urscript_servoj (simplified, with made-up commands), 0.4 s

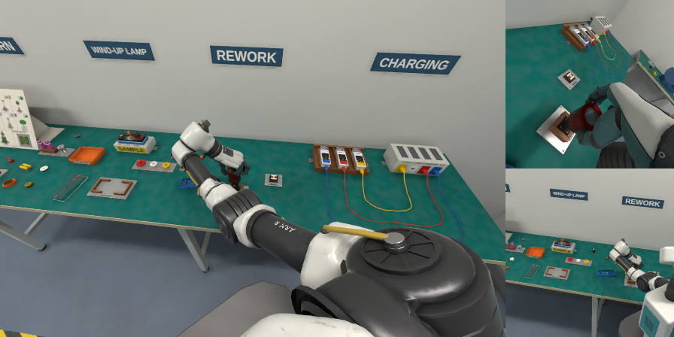R joints 47 -5 44 -36 -110 117, 541 -281 156, 0 0 -100, -48 -88 0, 52, tips 15 13 124, 24 80 126, 6 80 125, -10 41 66, -21 39 60. Torso joints 457. Base. Head -34 47. Camera 59 -47 758, 56 -37 -74, -55 -83 0
servoj([0.8145, -0.0930, 0.7694, -0.6355, -1.9123, 2.0353])
rq_move(118)
set_thumb([0.015, 0.013, 0.124])
set_index([0.024, 0.080, 0.126])
set_middle([0.006, 0.080, 0.125])
set_ring([-0.010, 0.041, 0.066])
set_little([-0.021, 0.039, 0.060])
set_torso([0.457])
set_base([0.000, 0.000, 0.0000])
set_head([-0.5874, 0.8287])

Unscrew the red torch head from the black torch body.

servoj([0.8539, -0.0878, 0.7044, -0.5980, -1.9365, 2.1232])
rq_move(136)
set_index([0.024, 0.074, 0.126])
set_middle([0.006, 0.072, 0.125])
set_ring([-0.010, 0.041, 0.065])
set_base([0.000, 0.000, -0.0001])
